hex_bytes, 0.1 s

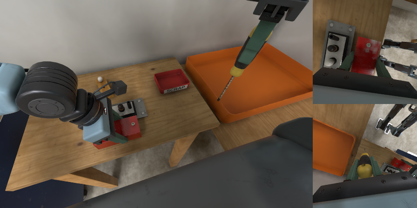R 182 139 228, 2 100 -2, -60 0 -80, 31. L -104 350 160, 32 94 10, 30 0 -95, 58. Base. Camera 399, 0 81 59, 100 0 0

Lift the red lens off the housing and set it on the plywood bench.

800800800800800800FFF7E980184280080080082F800800800
